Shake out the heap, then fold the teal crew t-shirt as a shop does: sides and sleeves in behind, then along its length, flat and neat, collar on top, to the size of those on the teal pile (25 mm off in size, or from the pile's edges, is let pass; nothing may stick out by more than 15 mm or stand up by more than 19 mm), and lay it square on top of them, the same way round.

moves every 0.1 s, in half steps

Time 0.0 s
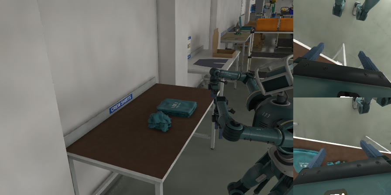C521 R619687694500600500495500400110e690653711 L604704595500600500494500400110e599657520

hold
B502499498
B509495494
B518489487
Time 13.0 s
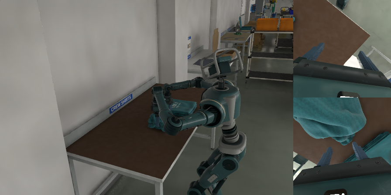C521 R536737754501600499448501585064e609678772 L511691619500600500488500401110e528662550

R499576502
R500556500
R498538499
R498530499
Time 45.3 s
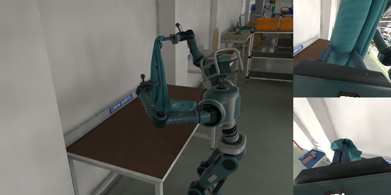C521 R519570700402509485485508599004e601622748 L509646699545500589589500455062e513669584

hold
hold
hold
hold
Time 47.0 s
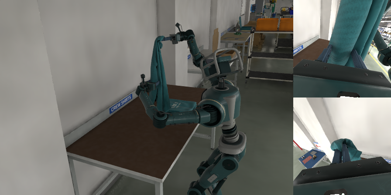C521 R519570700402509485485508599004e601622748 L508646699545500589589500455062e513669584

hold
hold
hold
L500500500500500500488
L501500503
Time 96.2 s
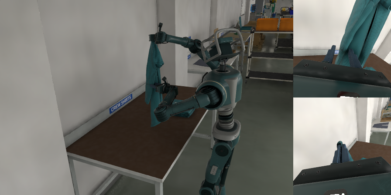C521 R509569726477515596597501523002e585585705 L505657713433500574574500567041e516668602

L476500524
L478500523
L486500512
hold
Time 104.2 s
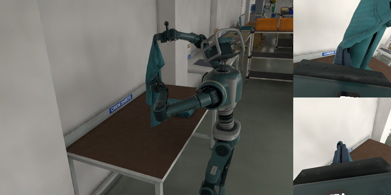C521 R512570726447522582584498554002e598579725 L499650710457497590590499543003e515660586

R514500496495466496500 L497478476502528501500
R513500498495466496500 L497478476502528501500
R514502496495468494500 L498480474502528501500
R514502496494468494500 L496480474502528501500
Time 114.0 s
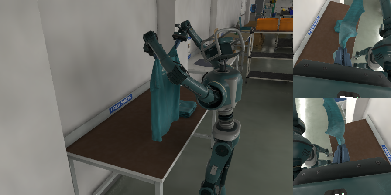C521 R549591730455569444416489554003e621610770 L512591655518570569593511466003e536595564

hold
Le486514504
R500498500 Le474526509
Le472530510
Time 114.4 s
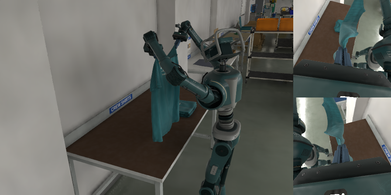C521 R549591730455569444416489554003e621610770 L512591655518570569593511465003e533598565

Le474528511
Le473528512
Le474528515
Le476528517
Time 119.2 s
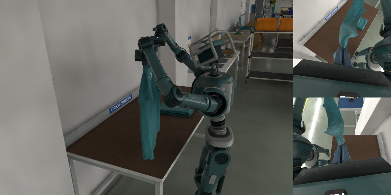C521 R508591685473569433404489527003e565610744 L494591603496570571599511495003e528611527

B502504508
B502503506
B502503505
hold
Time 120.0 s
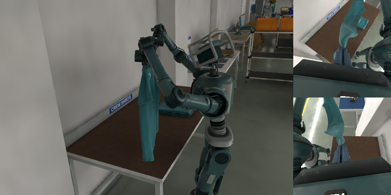C521 R506591681475569432404489525003e561610741 L494591599495570571599511497003e529611524

hold
hold
hold
hold
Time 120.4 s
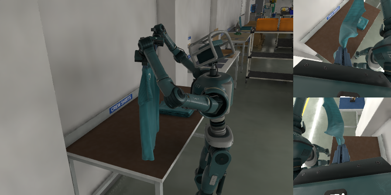C521 R505591681475569432404489525003e561610741 L494591598495570571599511497003e529611524

hold
hold
hold
hold
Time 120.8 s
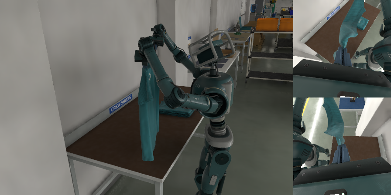C521 R505591681475569432404489525003e561610741 L494591598495570571599511497003e529611524

hold
hold
hold
hold
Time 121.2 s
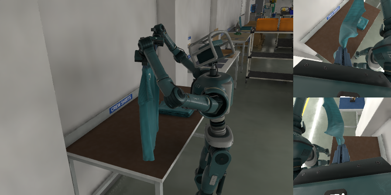C521 R505591681475569432404489525003e561610741 L494591598495570571599511497003e529611524

hold
hold
hold
hold
hold
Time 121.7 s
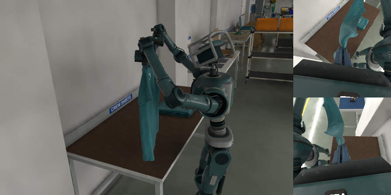C521 R505591681475569432404489525003e561610741 L494591598495570571599511497003e529611524

hold
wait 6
R482500478501496504500 L499502483500494500500
R466502456500494506500 L496504465502490501500
R458504441500492506500 L494504454503488499500
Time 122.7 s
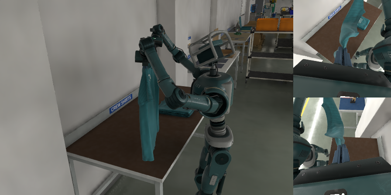C521 R502591677475569432403487522003e558609739 L494591595492570571599511501003e530612521

R456504440500492508500 L494504454503488499500
R456504446500492508500 L496502459501488498500
R457502449500492508500 L497504461500488500500
R459502445500492508500 L496504459502488501500
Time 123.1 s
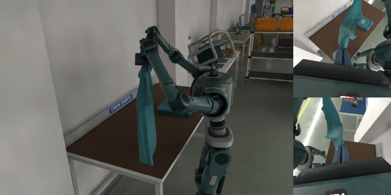C521 R493592664476568431403482516003e550608731 L492592586486569571599510510003e534614516

R459502443500494508500 L495504456503488499500
R459504445501494509500 L495502456503488499500
R458504447501492509500 L496502459500488500500
R458504447500492508500 L496504459500488500500
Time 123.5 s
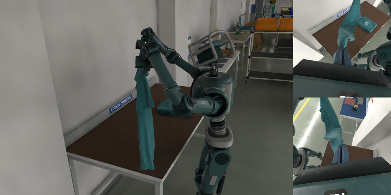C521 R484593653475567430404476511003e543606722 L491593577480568570598510519003e537617512

R457502444500492508500 L494504458501488498500
R457502444500492508500 L495504456503488499500
R457502444500492508500 L497504457502488501500
R459504445500494508500 L496504459502488501500
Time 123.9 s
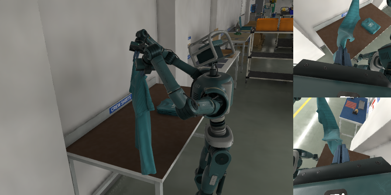C521 R474594641476566429405471505003e537605710 L490594568474567569596509527003e541619508

R459502445500494508500 L496504459500488500500
R458502447499492510500 L495504456501488498500
R459502445501492511500 L495504456503488499500
R459502445501494509500 L496504459503488499500
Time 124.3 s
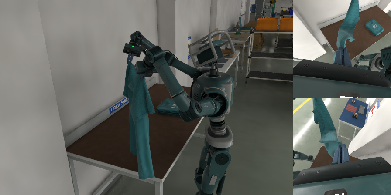C521 R465595629476564427406465500003e534603695 L489595559468567567593508536003e545621505

R460500448500494506500 L496504461500488500500
R468500461498494506500 L498502468500492500500
R483502476e520480395 L499500477500494500500
Re515488438 L499500483500494500500
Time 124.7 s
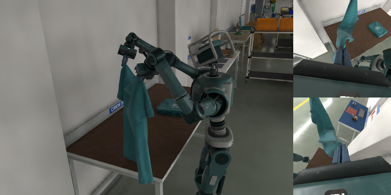C521 R459595621477563426408461496003e535599672 L488595552464567565590507542003e547622503

R500500500 L499500483500494500500
L498502485
L499502491500498500500
hold
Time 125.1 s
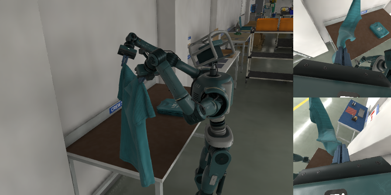C521 R459595621476563426408461496003e536599669 L488596549462567564589507545003e548623502

hold
hold
hold
hold
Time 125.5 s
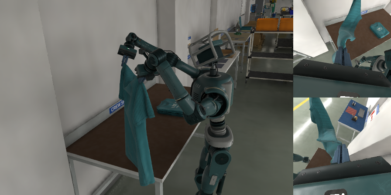C521 R459595621476563426408461496003e536599669 L488596549462567564589507545003e548623502

hold
hold
hold
hold
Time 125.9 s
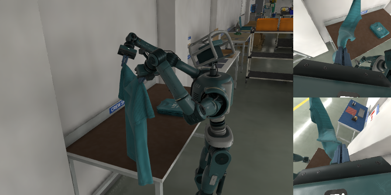C521 R459595621476563426408461496003e536599669 L488596549462567564589507545003e548623502

hold
hold
hold
hold
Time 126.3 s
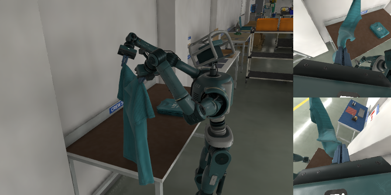C521 R459595621476563426408461496003e536599669 L488596549462567564589507545003e548623502

hold
hold
hold
hold
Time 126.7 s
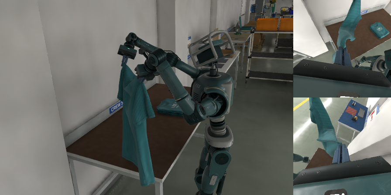C521 R459595621476563426408461496003e536599669 L488596549462567564589507545003e548623502

hold
hold
hold
hold
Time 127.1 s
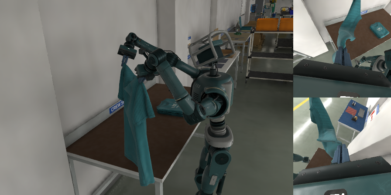C521 R459595621476563426408461496003e536599669 L488596549462567564589507545003e548623502

hold
hold
hold
hold
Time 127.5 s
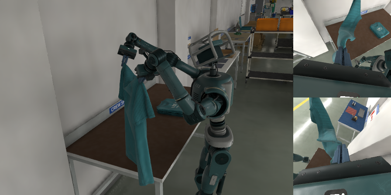C521 R459595621476563426408461496003e536599669 L488596549462567564589507545003e548623502

hold
hold
hold
hold
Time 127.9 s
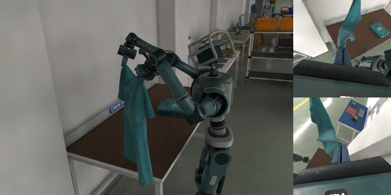C521 R459595621476563426408461496003e536599669 L488596549462567564589507545003e548623502

hold
hold
hold
hold
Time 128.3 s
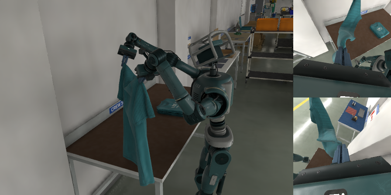C521 R459595621476563426408461496003e536599669 L488596549462567564589507545003e548623502

hold
hold
hold
hold
hold
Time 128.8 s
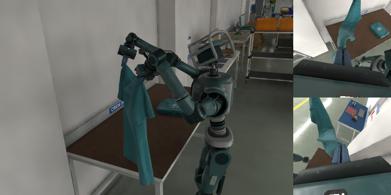C521 R459595621476563426408461496003e536599669 L488596549462567564589507545003e548623502

hold
hold
hold
hold
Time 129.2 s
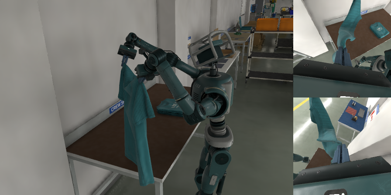C521 R459595621476563426408461496003e536599669 L488596549462567564589507545003e548623502

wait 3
R499500502 L499498502
R501500504 L499498504 B500501501
R500500506 L500500506 B500502502
R501498504
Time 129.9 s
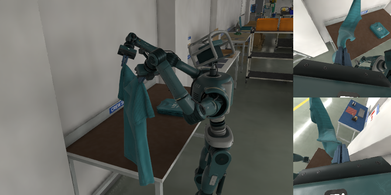C521 R459595621476563426408461496003e536599667 L488596549462567564589507545003e548622502

L500500500502500501500
hold
R499500502
hold
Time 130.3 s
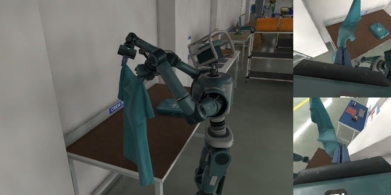C521 R459595621476563426408461496003e536598668 L488596549462566565589507545003e548623502

hold
hold
hold
hold
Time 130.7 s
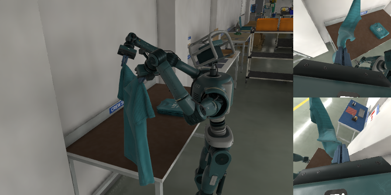C521 R459595621476563426408461496003e536599668 L488596549462566565589507545003e548623502

hold
hold
hold
hold
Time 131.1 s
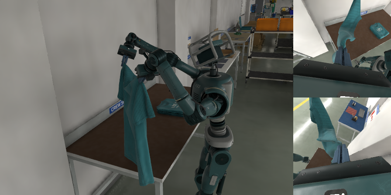C521 R459595621476563426408461496003e536599668 L488596549462566565589507545003e548623502

hold
hold
hold
hold
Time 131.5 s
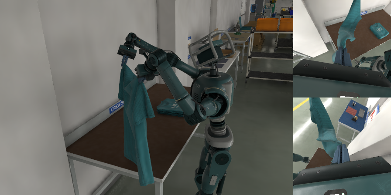C521 R459595621476563426408461496003e536599668 L488596549462566565589507545003e548623502

hold
hold
hold
hold
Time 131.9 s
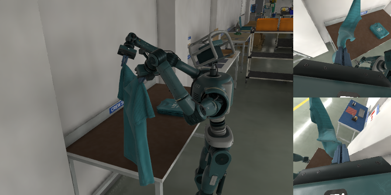C521 R459595621476563426408461496003e536599668 L488596549462566565589507545003e548623502

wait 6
R500498500
R500496500e494502525 L503500499500498500500
R502494501501502503500e482514565 L509500497500494500500
R512500502501502504500e475528599 L514500496502492501500
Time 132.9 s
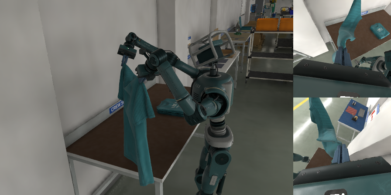C521 R459595620476564427408461496003e534600674 L489596548461566564588507547003e549623501

R520500504498502506500 L516500497502492501500
R520506502499502504500 L516498495501492498500
R517502499 L517498493501490498500
R522502496501504504500 L526500489503486499500
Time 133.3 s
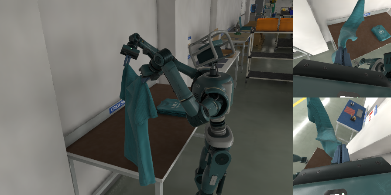C521 R463595621473563427409458498003e532604689 L492596548457566562585506552003e552624499

R532502498501506509500 L536500484503480499500
R540502500501506511500 L543500484503476499500
R540502500500506508500 L542500486503476499500
R524502497501502504500 L528500490502486501500
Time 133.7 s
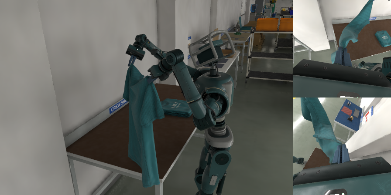C521 R470596620465561429412452502003e533606701 L501596544448565555575505565003e559627496

hold
R500500500500500500500
hold
hold
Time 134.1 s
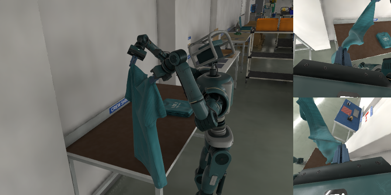C521 R471596620465561429413452502003e533607702 L502596544447565555574505567003e560628495

hold
hold
hold
L498498499
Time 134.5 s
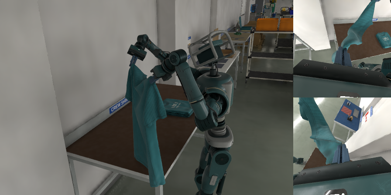C521 R471596620465561429413452502003e533607702 L502596544447565555574505567003e560628495

hold
hold
hold
hold
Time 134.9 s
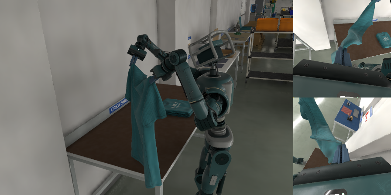C521 R471596620465561429413452502003e533607702 L502596544447565555574505567003e560627496

R499500502 L501500503
R500500506 L500500506 B500501502
R502500513500502500500 L499500510 B500503503
R503498516 L498500514500502500500 B501504505
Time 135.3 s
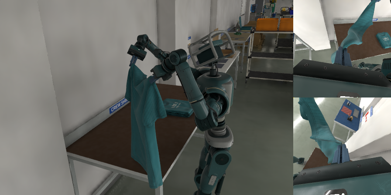C521 R471596620465561429413452502003e533607702 L502596544447565554574505567003e560627495

R502500520500502500500 L497500518 B501505506
R502500526500502500500 L495500522500502500500 B501506507
R504500533500504500500 L494500527500504500500 B501508508
R506498533500504500500 L495498530 B501509510
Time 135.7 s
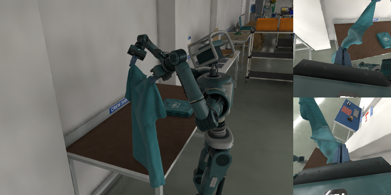C521 R471596620465561429413452502003e532607702 L502596544447565554574505567003e560626492

R505500537500504500500 L494500532500504500500 B501510511
R506500542500504500500 L493500536500506500500 B502510512
R506500546500506500500 L493498542502506501500 B502511513
R507500550500506500500 L492498546502506501500 B502512514
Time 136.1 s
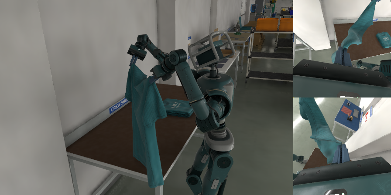C521 R471596620465561429413452502003e530609703 L501596544447565554574505567003e560625488

R508500553500506500500 L492500546500506500500 B502513515
R510500555500506500500 L491500549500506500500 B502514516
R507500559502506501500 L490500551500506500500e482486511 B502515517
R508500561502506501500 L491498554500508500500 B502516517
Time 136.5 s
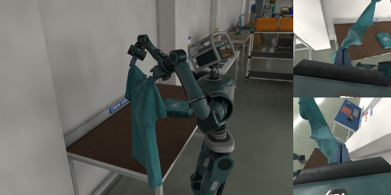C521 R471596620465561429413451502003e528611702 L501596544447565554574504567003e560622483

R509498564500506500500 L491498556500508500500 B502516518
R509500564500508500500e527506546 L490500558502506501500 B502516519
R510500568500508500500 L490500560502506501500 B502516519
R510500568500508500500 L490500560500508500500 B503517519
